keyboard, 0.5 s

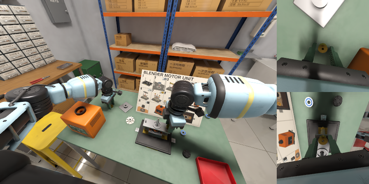R 150 413 236, 1 100 0, -1 0 -100, 32. L -205 528 471, 0 100 0, -30 0 -95, 38. Base. Head 12 40. Camera 1345, 0 64 77, 100 0 0

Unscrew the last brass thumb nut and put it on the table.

R> q58 x18
